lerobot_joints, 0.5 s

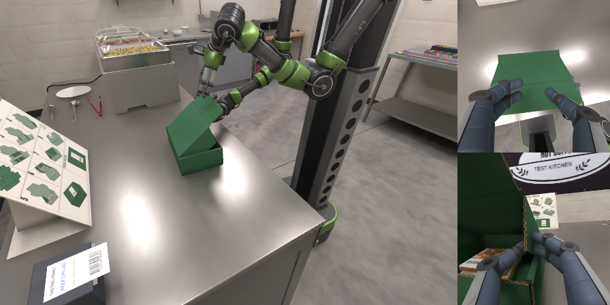R joints -1 -4 71 113 -54 -35, 604 -110 96, 98 16 9, 16 -99 1, 0, tips 0 -11 143, 12 4 146, -12 5 142. L joints -16 20 109 39 -100 101, 589 7 257, 39 -9 -92, -22 -97 0, 34, tips 0 26 145, 12 -25 147, -12 -25 146. Torso joints 780. Base. Camera 817 718 537, -34 -73 -60, -90 43 -1
{"right_j1.pos": -0.9, "right_j2.pos": -3.7, "right_j3.pos": 70.8, "right_j4.pos": 112.6, "right_j5.pos": -54.3, "right_j6.pos": -35.3, "right_grip.pos": 0, "right_thumb_x.pos": 0.0, "right_thumb_y.pos": -11.0, "right_thumb_z.pos": 142.7, "right_index_x.pos": 11.5, "right_index_y.pos": 3.5, "right_index_z.pos": 145.9, "right_middle_x.pos": -11.5, "right_middle_y.pos": 4.6, "right_middle_z.pos": 141.9, "left_j1.pos": -16.0, "left_j2.pos": 19.5, "left_j3.pos": 108.6, "left_j4.pos": 39.3, "left_j5.pos": -99.6, "left_j6.pos": 101.4, "left_grip.pos": 27, "left_thumb_x.pos": 0.0, "left_thumb_y.pos": 26.3, "left_thumb_z.pos": 145.1, "left_index_x.pos": 11.5, "left_index_y.pos": -25.4, "left_index_z.pos": 146.7, "left_middle_x.pos": -11.5, "left_middle_y.pos": -25.1, "left_middle_z.pos": 146.3, "t1.pos": 780.0, "forward.pos": 0.0, "left.pos": 0.0, "turn_left.pos": 0.0}

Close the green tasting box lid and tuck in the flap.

{"right_j1.pos": -0.8, "right_j2.pos": -3.6, "right_j3.pos": 70.4, "right_j4.pos": 112.3, "right_j5.pos": -54.4, "right_j6.pos": -35.4, "right_grip.pos": 0, "right_thumb_x.pos": 0.0, "right_thumb_y.pos": 4.4, "right_thumb_z.pos": 134.6, "right_index_x.pos": 11.5, "right_index_y.pos": -18.5, "right_index_z.pos": 133.7, "right_middle_x.pos": -11.5, "right_middle_y.pos": -0.9, "right_middle_z.pos": 139.4, "left_j1.pos": -16.2, "left_j2.pos": 9.7, "left_j3.pos": 114.0, "left_j4.pos": 39.7, "left_j5.pos": -93.7, "left_j6.pos": 94.1, "left_grip.pos": 27, "left_thumb_x.pos": 0.0, "left_thumb_y.pos": 26.3, "left_thumb_z.pos": 145.0, "left_index_x.pos": 11.5, "left_index_y.pos": -25.1, "left_index_z.pos": 145.9, "left_middle_x.pos": -11.5, "left_middle_y.pos": -24.3, "left_middle_z.pos": 146.3, "t1.pos": 779.7, "forward.pos": 0.0, "left.pos": 0.1, "turn_left.pos": 0.0}
